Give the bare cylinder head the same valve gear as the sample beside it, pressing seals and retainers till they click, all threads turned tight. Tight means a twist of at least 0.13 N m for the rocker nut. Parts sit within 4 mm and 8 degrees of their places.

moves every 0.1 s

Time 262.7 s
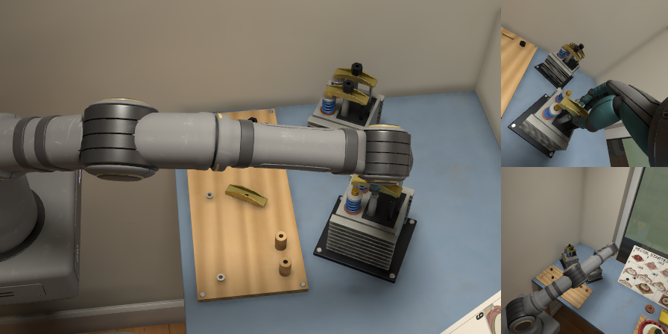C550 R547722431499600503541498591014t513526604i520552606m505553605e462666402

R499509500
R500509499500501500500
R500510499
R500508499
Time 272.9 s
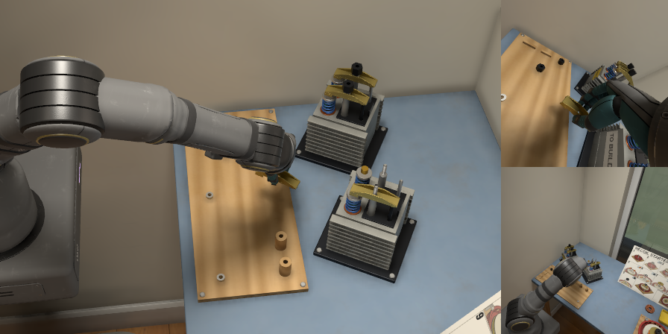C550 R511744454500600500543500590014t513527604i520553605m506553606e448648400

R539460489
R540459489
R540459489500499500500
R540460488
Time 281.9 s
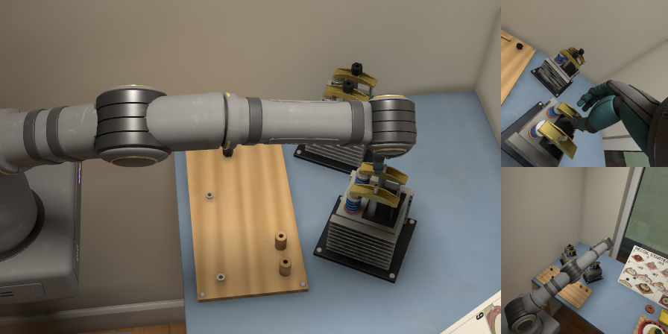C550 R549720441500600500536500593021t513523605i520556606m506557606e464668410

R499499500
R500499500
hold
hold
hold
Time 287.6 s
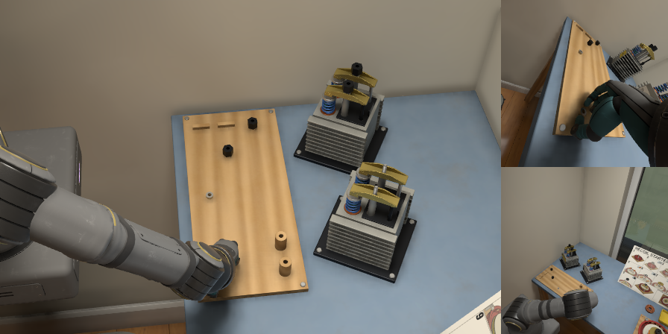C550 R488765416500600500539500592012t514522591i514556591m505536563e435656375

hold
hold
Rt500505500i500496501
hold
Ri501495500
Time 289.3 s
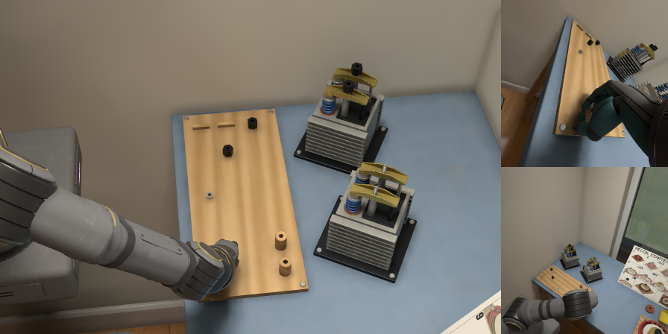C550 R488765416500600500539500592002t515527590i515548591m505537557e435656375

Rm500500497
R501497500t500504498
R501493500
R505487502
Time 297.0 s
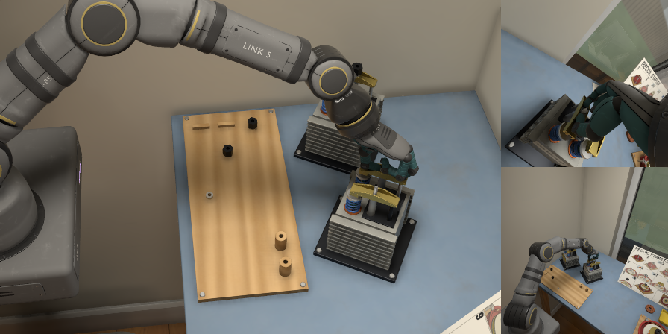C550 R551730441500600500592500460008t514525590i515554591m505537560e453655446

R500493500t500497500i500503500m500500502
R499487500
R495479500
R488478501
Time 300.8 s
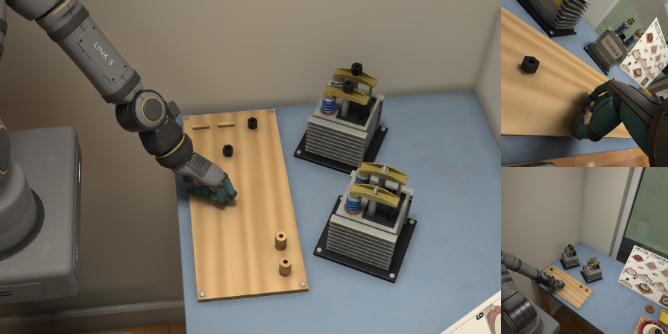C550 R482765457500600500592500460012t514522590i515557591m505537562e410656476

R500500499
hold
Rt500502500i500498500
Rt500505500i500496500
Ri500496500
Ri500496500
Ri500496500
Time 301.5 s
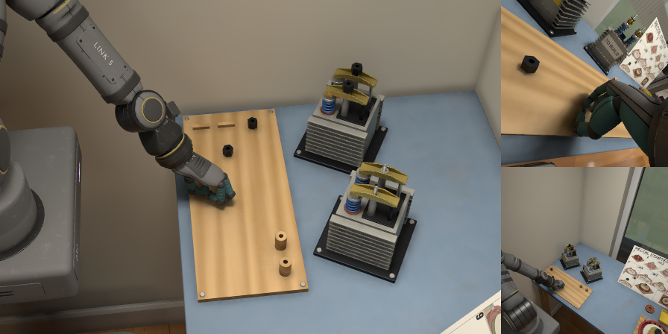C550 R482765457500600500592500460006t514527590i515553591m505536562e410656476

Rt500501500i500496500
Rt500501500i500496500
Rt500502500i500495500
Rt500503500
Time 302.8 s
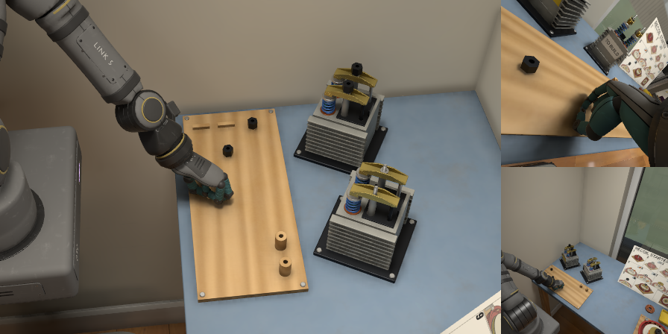C550 R482765457500600500592500460002t515528590i516548592m505537556e410656476

R501499499
R501495499
R502490499
R507485497
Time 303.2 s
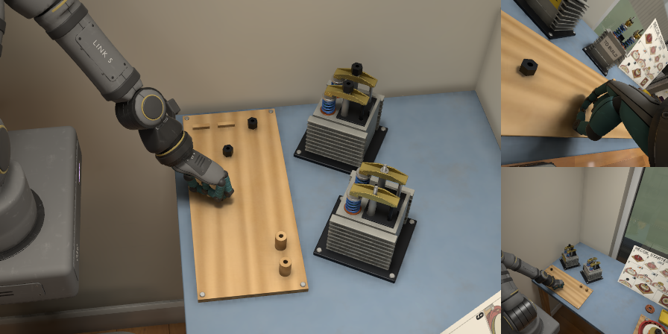C550 R482763457500600500592500460002t515528590i516548592m505537555e410655475

R514483494
R522481491
R528479488
R534476486
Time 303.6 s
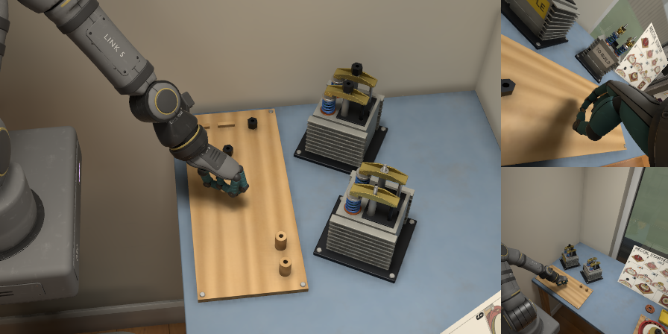C550 R490756454500600500592500460002t515528590i516548592m505537555e414650471

R539473484
R544471482
R546469480
R548467480
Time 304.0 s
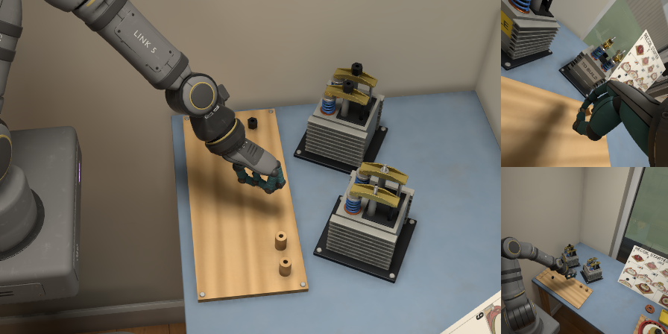C550 R503747448500600500592500460002t515528590i516548592m505537555e424644462

R549466480
R549466480
R549467480
R548468480
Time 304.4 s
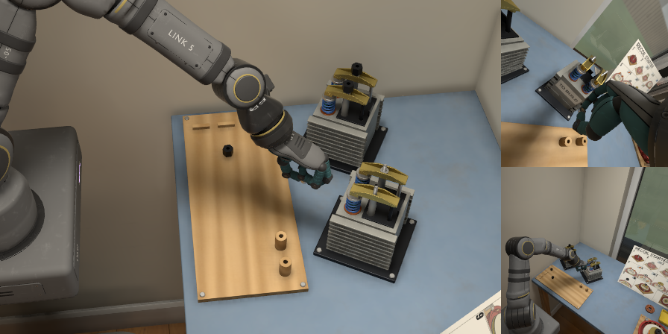C550 R523734440499600500592500460002t515528590i516548592m505537555e433641451

R547470481
R543474482
R539479483
R534485485
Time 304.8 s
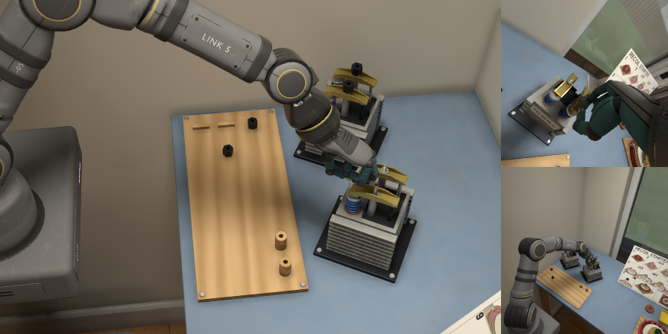C550 R536725435499600500592501460002t515528590i516548592m505537555e442642443

R529490488
R523494491
R516496493
R510498495500500499500
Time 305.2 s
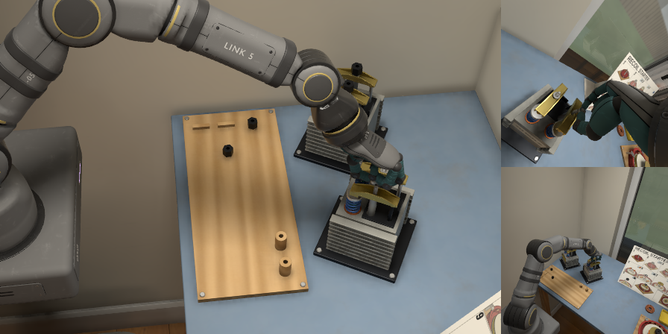C550 R545723431499600500592501460002t515528590i516548592m505537555e448646440

hold
R502500499
hold
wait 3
R500503500
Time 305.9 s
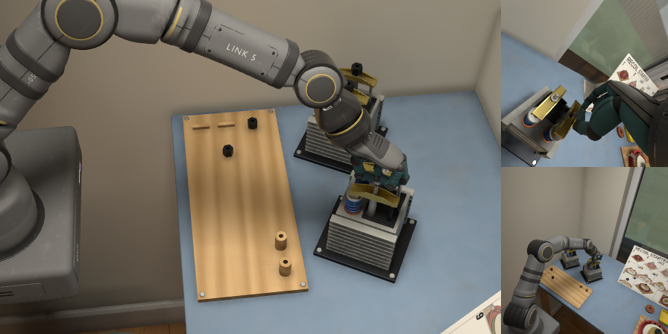C550 R547723431500600500592500460002t515528590i516548592m505537555e448647440

R500507500
R499509500
R499508499
R500507499
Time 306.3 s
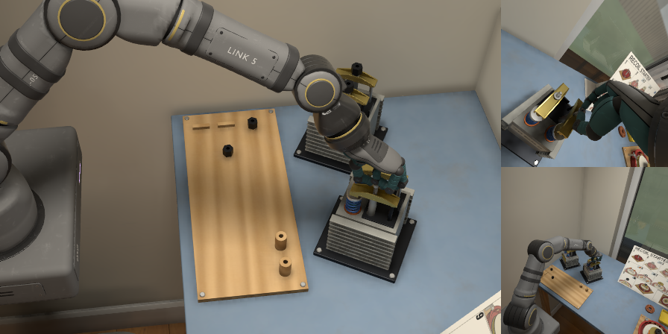C550 R546725431500600500592500460002t515528590i516548592m505537555e449648441

R500507499
R500508499
R500509499
R500508499
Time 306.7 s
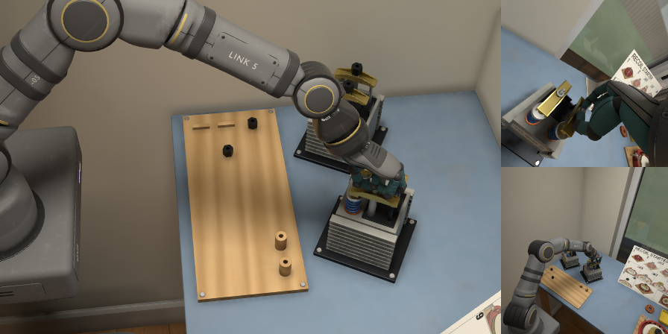C550 R546728431500600500592500460002t515528590i516548592m505537555e450649441

R500506500
R500503500
hold
hold
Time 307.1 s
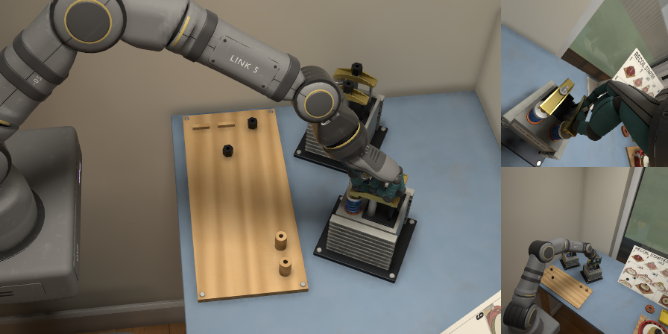C550 R546730431500600500592500460002t515528590i516548592m505537555e450649441

hold
Rt500502499i500498499
Rt499500500i500499500
Rt500499500i500501500
Rt500498500i500502500
Rt500498500i500503500
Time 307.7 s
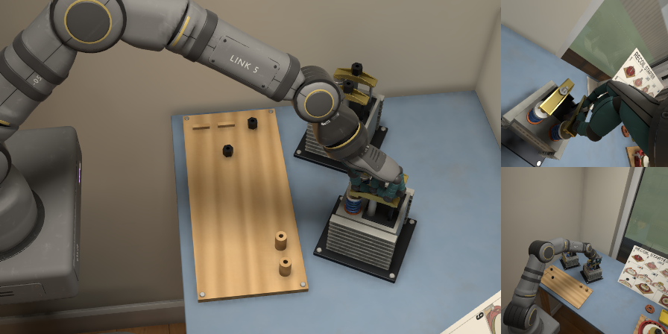C550 R546730431500600500592500460004t515527590i516549592m505537555e450649441

Rt500497500i500503500
Rt500497500i500503500
hold
hold
Rt500501500
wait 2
R500496499
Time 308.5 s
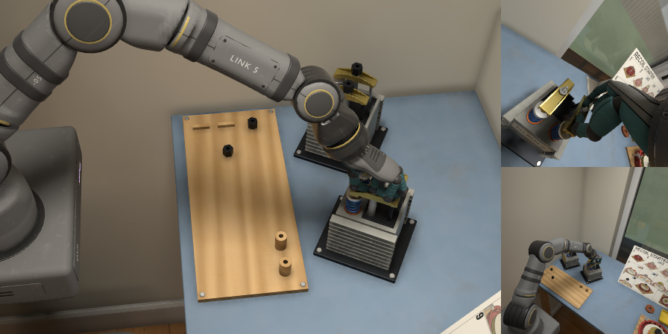C550 R546730431500600500592500460008t515524590i516553592m505537555e450649441

R500492499
R500488500i499501500m500500501
R500486500m500500504
R499490500i499501500m500500505
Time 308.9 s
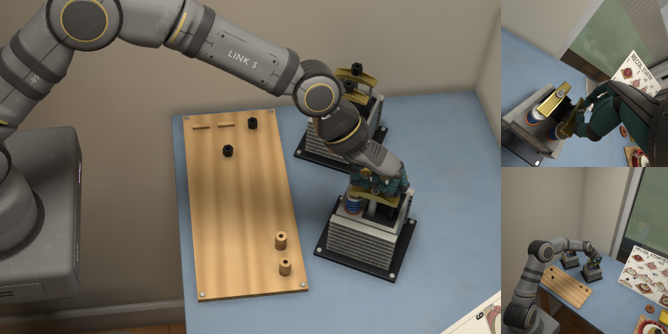C550 R546726431500600500592500460008t515525590i515553592m505537556e449648441

Rm500500505
R500499500m500500504
hold
hold
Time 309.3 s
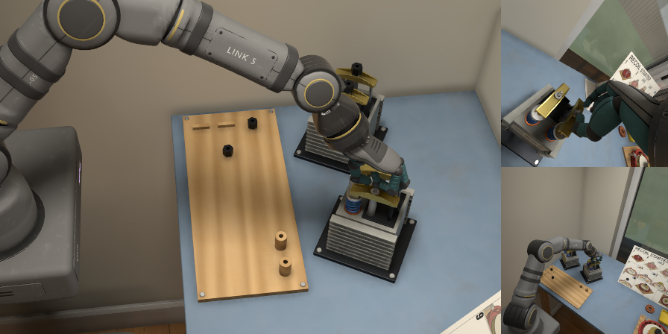C550 R546725431500600500592500460008t515525590i515554592m505536561e449647441

hold
Rt500498504i499504505
Rt500488511i498515512
Rt500478514i497527512
Rt499471510i499527507
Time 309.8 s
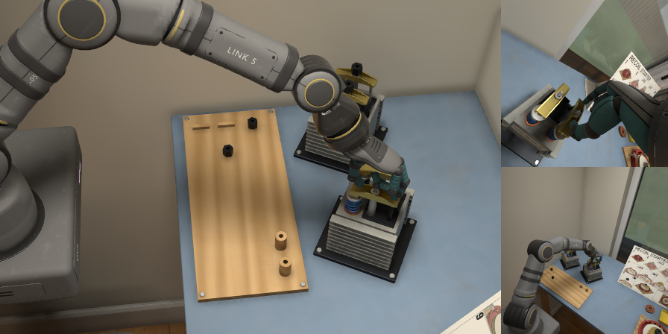C550 R546725431500600500592500460033t515510603i512574605m505536562e449648441

Rt499475503i500520500
Rt498485499i501510499
hold
hold
hold
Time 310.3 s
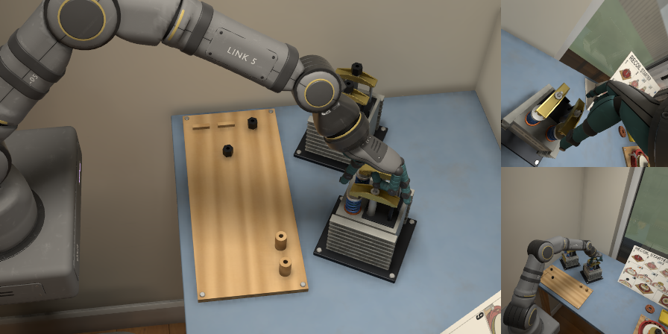C550 R546725431500600500592500460060t513490603i513589604m505536562e449648441

R500494500500498500500t500502501i500493502
R499490501500496500500t500508501i500487502
R497487502500493500500t500511501i500485501
R496489505500490500500t500511501i500488500
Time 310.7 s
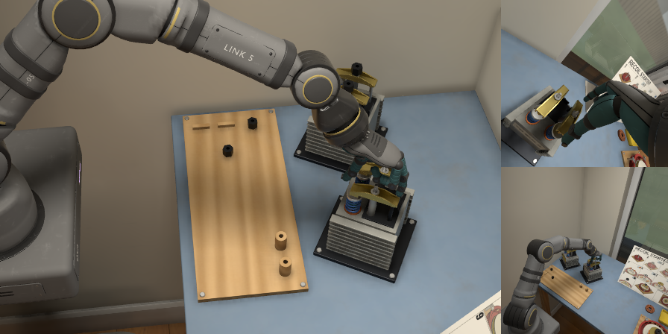C550 R546722432500600500594500465046t513497604i513575606m505536562e448646439

R495491507500486500500t500509500i500490499
R493494509500483501500t500506499i500489500
R491497511501480501500t500503498i500488500
R491497513501479500500t500507499i500495500
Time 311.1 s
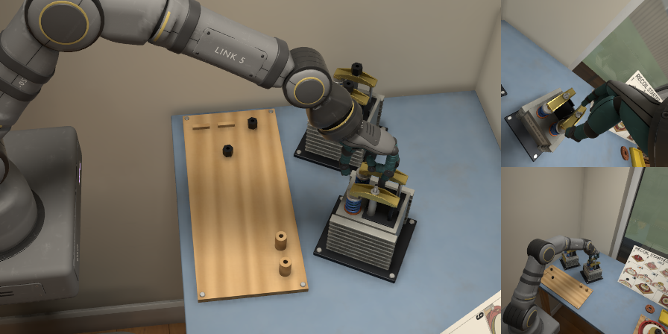C550 R543720435500600500599500486031t513506605i513562605m505536562e445642434

R490498515500478500500t500510500i500496500
R489498516500478500500t500511500i500498500
R488499518500478500500t500501500i500497500
R487501518501478500500t500504500i501492499m500500498
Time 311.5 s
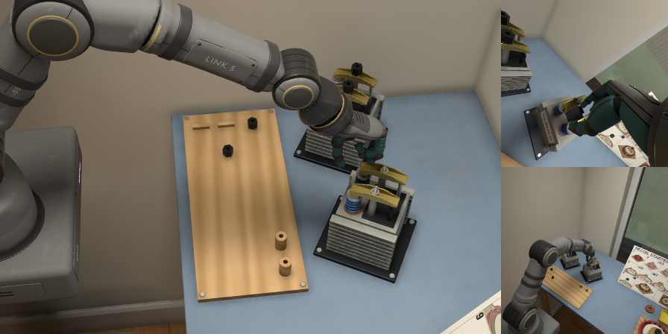C550 R539720441500600500599500514021t513514605i513560605m505536562e443639427

R486504520501478500500t500503500i500499500m500500501
R485505522501477500500t500503500i500498500m500500501
R484506524500477500500t500507499i500497499m500500499
R482506526500478500500t500502500i500502500m500500501
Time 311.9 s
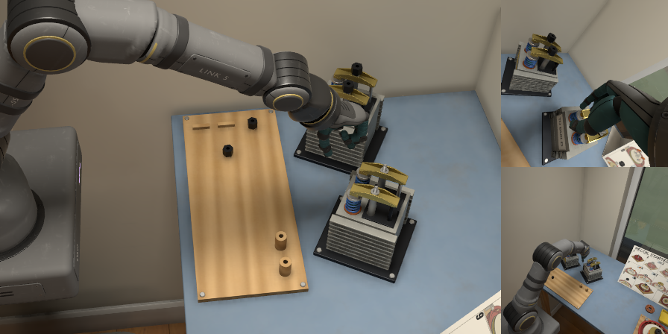C550 R534722450501600500591500541015t513519604i513555605m505536561e443638421

R480507528500478501500
R479507530500478501500m500500501
R477508533501478501500
R475508536501478500500
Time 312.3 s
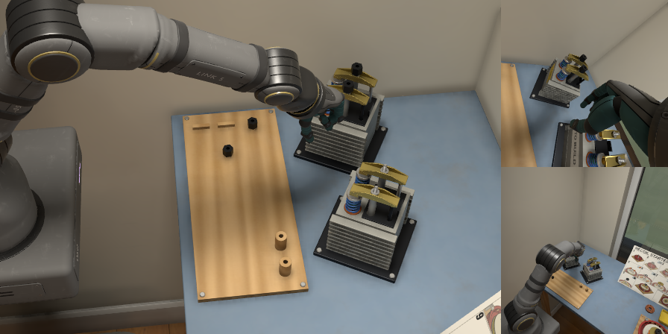C550 R526724461500600500577500564017t513519605i513559605m505536562e444639417

R473510540501478500500
R471513542500478500500
R471523542500480501500
R472532541500483500500
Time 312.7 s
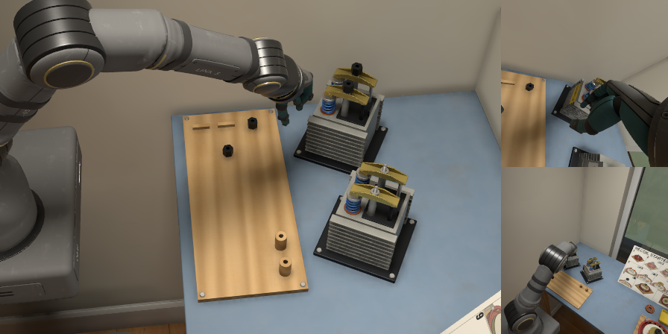C550 R516730476500600500558500582017t513519605i513559605m505536562e446641417

R473539539501486500500
R474539537501487500500
R476536534500489500500
R479531530500491500500
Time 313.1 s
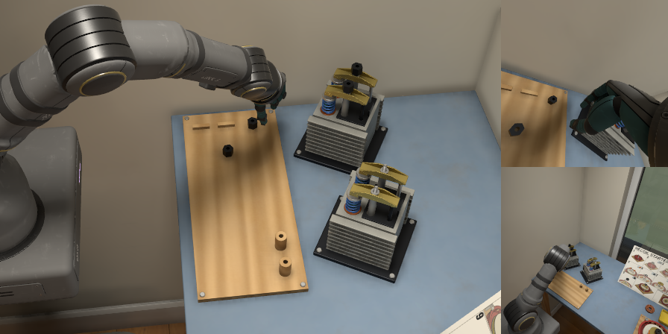C550 R508743488500600500546500589017t513519605i513559605m505536562e453648421

R482526526500493500500
R485521521500494500500
R489516516500496500500
R492511511500497500500
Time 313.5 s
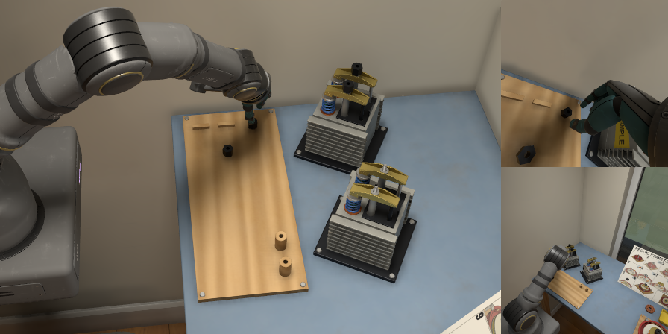C550 R502752497500600500538500592017t513519605i513559605m505536562e457653426

R495506506
R497503503
hold
R500500500
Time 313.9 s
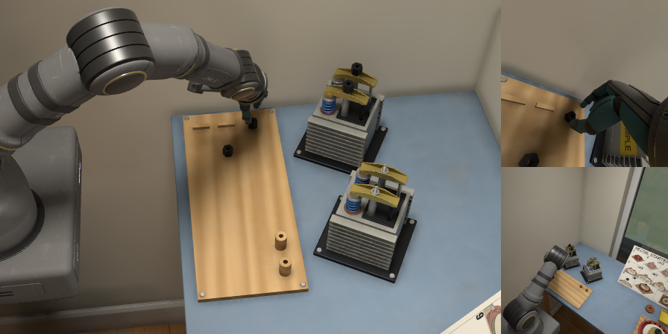C550 R501753499500600500537500593017t513519605i513559605m505536562e458654427

hold
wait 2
R500505499501499500500
R499510500
R499514500500499500500
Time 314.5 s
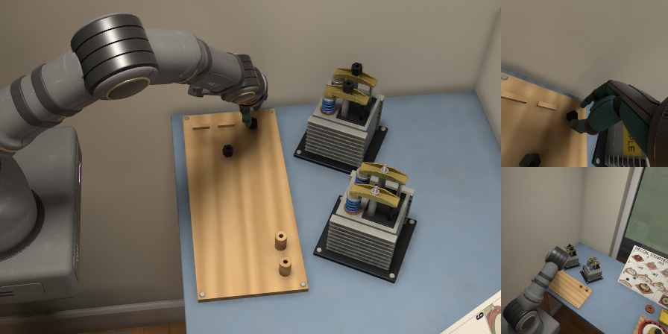C550 R501755499500600500536500593017t513519605i513559605m505536562e459655426

R500514500
R500513499
R501510499
hold
